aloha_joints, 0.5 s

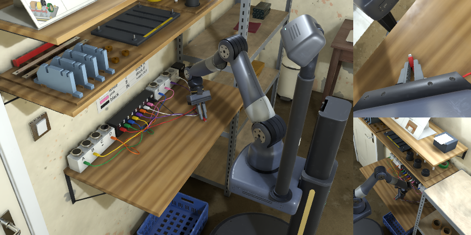R joints 23 45 82 5 81 -171, 421 -136 935, -39 26 -88, 56 83 -1, 12. Torso joints 528. Base. Camera -216 1256 2085, 39 -69 -60, -88 -48 -1
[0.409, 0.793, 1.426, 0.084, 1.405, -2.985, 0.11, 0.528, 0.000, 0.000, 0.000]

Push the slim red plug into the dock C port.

[0.408, 0.701, 1.429, 0.105, 1.489, -2.930, 0.00, 0.528, 0.000, 0.000, 0.000]
